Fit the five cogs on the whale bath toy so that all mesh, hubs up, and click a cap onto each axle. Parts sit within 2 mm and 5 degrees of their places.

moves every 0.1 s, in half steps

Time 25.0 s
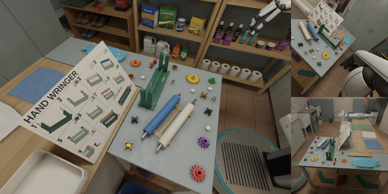C554 R647583402500600500401500516136t521485675i530648677m506649678r482650673l460647646e702509301

hold
hold
Ri501500500m501500500r500485502l500497502
Ri503500500m502500500r501441491l502469509
Rm503500500r502416458l509424494
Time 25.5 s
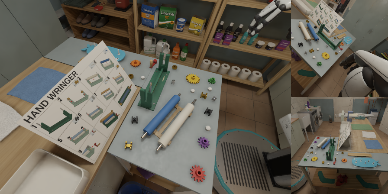C554 R648583402500600500401500516136t521485675i532648677m507649678r483609671l461627653e702509301

Ri503501500r503428424l511413455
Rr501467433l506445432
Rr501494464l502484451
Rl501501481
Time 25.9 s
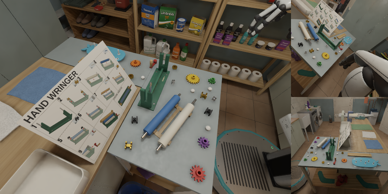C554 R648583402500600500401500516136t521484675i534648677m509649678r485557596l469555590e702509301

R500500498i500499500r501500498l501501494
R495502491t500506502i500494501m500494500l501501495
R485504478t500511502i500489501m500488500l500501496
R472506462500502500500t500511501i500493499m500488500r500500499
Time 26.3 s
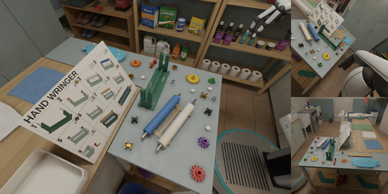C554 R645584399500600500401500516125t521492677i534637680m509640678r486557594l470555585e702509300

R462510445t500511500i500496498m500488500
R454514432500502500500t500509499i500495498m500488500
R446518421500504502500t500511500i500489500m500488500
R443520415t500512500i500488500m500488500
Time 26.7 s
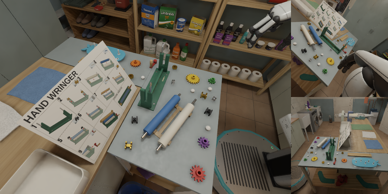C554 R635588383501600500402501519100t522505677i533627678m509626678r486557594l469556585e706510290

R441520414500502502500t500512500i500487500m500488500
R441520416t500511500i500488500m500488500
R441522414500502502500t500510500i500488500m500488500
R441522416t500510500i500488500m500488500
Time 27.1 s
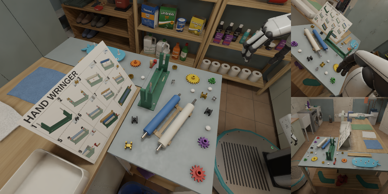C554 R622593365501600500402501520071t522519677i533612678m509610678r486557594l469556585e715512282

R441522414498502502500t500510500i500488500m500488500
R439522414498502502500t500509500i500488500m500488500
R439520414t500509500i500488500m500488500
R441518414t500510500i500488500m500494500
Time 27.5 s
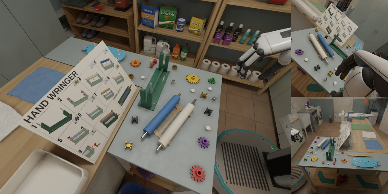C554 R609597346502600500402502521044t522530677i533596678m509595678r486557594l469556585e722513284

R441518414499502504500t500510500i500495500m500495500
R439518414t500506500i500499500m500499500
R439518414498502502500t500505499i500496499m500494499r500500499l501500498
R439516412498502502500t500502500i500498500m500498500r500501500l501500500
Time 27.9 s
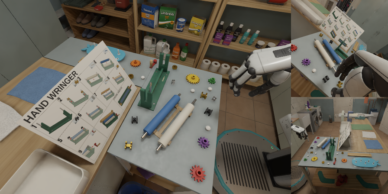C554 R596601327502600500403501523030t522539676i534591678m509591678r486557593l470556584e724512291

R439514414t500502500i500499500
R439514414t500511498i499496499m500496499r500501498l500500498
R439516414498502502500t500502500i501500500m501500500r500500501l500499500
R439518414t500504499i500498499m500498499r500499500l500500499
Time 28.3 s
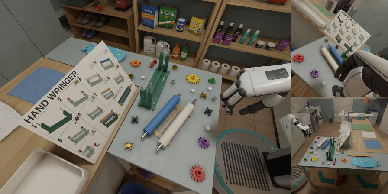C554 R582605308501600501403501524022t522545676i534589677m509589677r486557593l470555584e715510298

R439520414498502502500t500496501i501502501m500503501r500500502l500500501
R441524416
R441528416498502502500i500502501
R442534418
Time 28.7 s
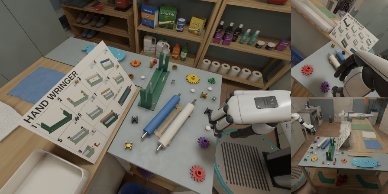C554 R569610290501600501403501526027t522542676i534590678m509591678r486557594l469555584e700509299

R444540421498502502500
R447548425498504502500
R447552425
R454554434498502502500
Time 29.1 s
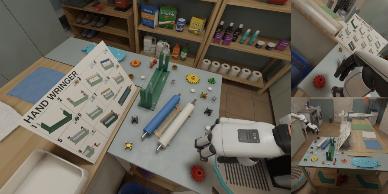C554 R558621273501600501404501528027t522542676i534591678m509591678r486557594l469555584e682511294

R462552447
R472544464498502502500
R483534478
R493522491
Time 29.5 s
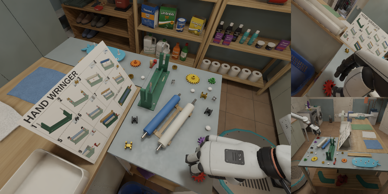C554 R552630265501600501404501529027t522542676i534591678m509591678r486557594l469555584e671515289

R498508500
R501500504498500502500
hold
hold
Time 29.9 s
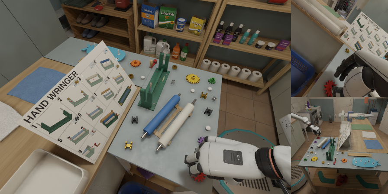C554 R552631265500600500404500529027t522542676i534591678m509591678r486557594l469555584e671516289

R505506503
R509520507
R509534507
R507538505500500502500
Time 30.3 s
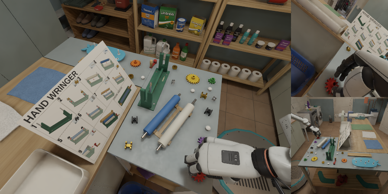C554 R553636266500600500404500529027t522542676i534591678m509591678r486557594l469555584e670516289

R505534503
R504524501
R502512502
R502502502
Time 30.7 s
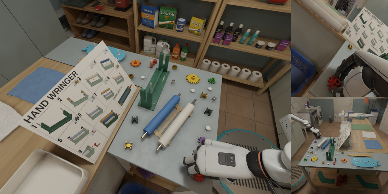C554 R553641266500600500404500529027t522542676i534591678m509591678r486557594l469555584e667517288

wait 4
R503496504
hold
hold
Ri500499500m500499500
Rt500505500i500494500m500495500
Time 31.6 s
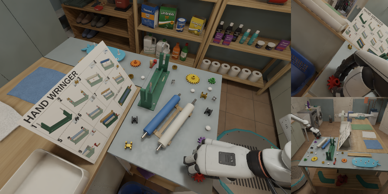C554 R553641266500600500404500529027t522542676i534591678m509591678r486557594l469555584e668517288

hold
Ri500494500m500494500
Rt500504500i500494500m500494500
Ri500494500m500494500
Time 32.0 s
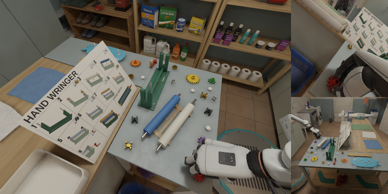C554 R553641266500600500404500529016t522547677i534584679m509584678r486557594l469555584e668517288

Rt500499500i500499499m500494499
Rm500494500
Rm500498500
Rt500510498i499494499m500498499r500500498l501500499
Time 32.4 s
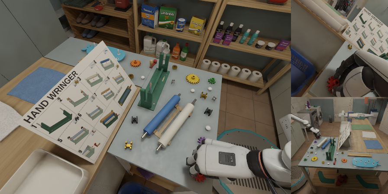C554 R553641266500600500404500529015t522545677i534583678m509578679r486557594l469555584e668517288

Rt501515496i499491498m500497497r500500496l501501496
R504488501t500511497i499494499m500498498r500500496
R504474501t501511497i499494498m500496498r500500496l501501496
R508456503500502500500t502512497i498493498m500495498r500500496l501501497
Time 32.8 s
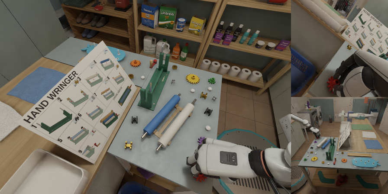C554 R554638266500600500404499529011t521548676i534582678m509580678r486557590l470556580e669516289

R513442506498504500500i498492498r500500496l501501497
R520428509498506500500r500501496l500501497
R526418512500506498500t502514496i498491497m499494497r500501496l500501497
R528418510500506498500t502516495i498490496m499493496r500501496l500501497
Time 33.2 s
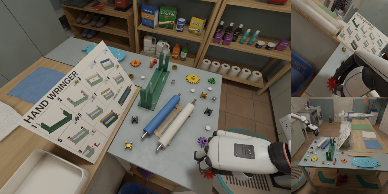C554 R557624268499600499405499533011t521548676i534581679m509579678r486558585l470558576e679513292

R525428508500506498500t503518495i498489496m499492496r499501496l500501497
R519444507500506498500r499501497l500501497
R513458506m500493497r499501497
R509474505r500502498
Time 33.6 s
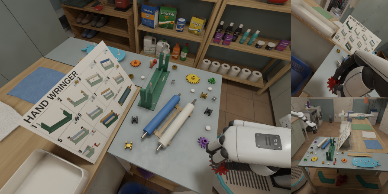C554 R561611269499600499407500536010t521548676i535581678m509578677r486559581l469559573e686511294

hold
Rt502512496i498492497m500496498r500502499
hold
hold
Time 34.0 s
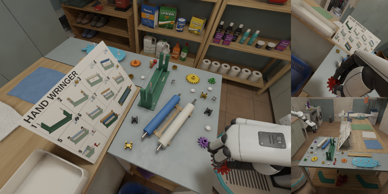C554 R562610269500600499407500536011t521548676i535581678m509579677r486561579l469559572e687511294

Rt503512497 B500498501
B500494503
B500487505
B500480508
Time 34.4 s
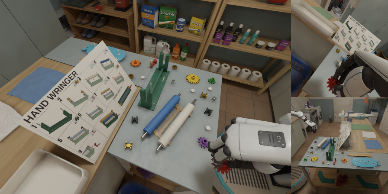C554 R562610270500600499407500536011t522548676i535581678m509579677r486561579l469559572e687511297

B500473511
B500467514
B501462516
B501457518
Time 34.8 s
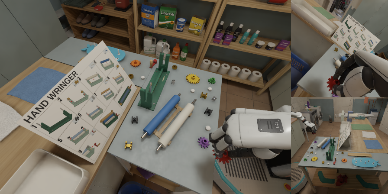C554 R566610278500600499405500532011t522548676i535581678m509579677r486561579l469559572e689511309

B501452520
B501446522
Ri497491497m499497499 B501441524
B501438526
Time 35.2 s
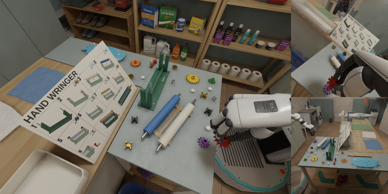C554 R570610291500600500403500525011t522548676i534581678m509579677r486561579l469559572e692511330

B501436527
B502432528
B502430529
B502428530
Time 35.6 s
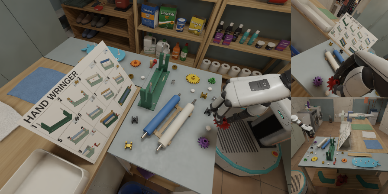C554 R575610308500600499401500517011t522548676i534582678m508579677r486561579l469559572e692511357

Rt503514497i498490497 B502428530
Rt503514496i498489496 B502428530
B502428530
Rm500496498 B502428530
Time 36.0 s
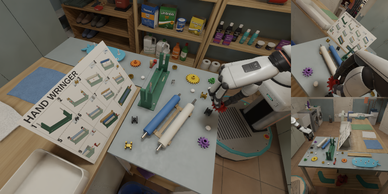C554 R578610326500600499400500508011t522548677i534581678m508579678r486561579l469559572e691511386

Rt503515496 B501430530
B501432529
Ri497488496 B502436527
Rt503516495 B502438525
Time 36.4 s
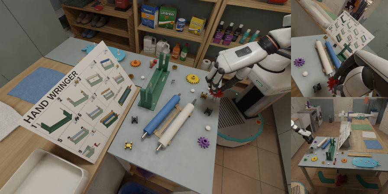C554 R580610343500600499400500499010t521548677i534581678m508579677r486561579l469559572e687511413

B501442524
B501446523
Ri498487495m500495498 B501451520
Rt503516495 B501457518
